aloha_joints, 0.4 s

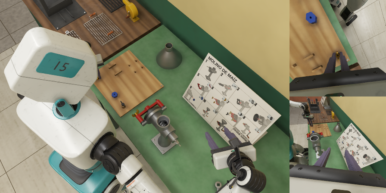R joints -29 71 76 97 -60 104 -41, 341 -468 1156, 49 59 -64, 77 -64 0, 60. L joints 43 62 -56 120 -112 93 -73, 371 284 825, 0 0 -100, -82 57 0, 17. Torso joints 363. Base. Camera -42 -536 2096, 33 36 -88, 62 -78 -9
[0.759, 1.078, -0.976, 2.091, -1.948, 1.616, -1.280, 0.13, -0.511, 1.241, 1.327, 1.691, -1.044, 1.818, -0.724, 0.47, 0.363, 0.000, 0.000, 0.000]

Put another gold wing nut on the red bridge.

[0.841, 1.085, -0.907, 2.133, -1.824, 1.712, -1.209, 0.00, -0.512, 1.241, 1.327, 1.690, -1.044, 1.817, -0.725, 0.47, 0.363, 0.000, 0.000, 0.000]
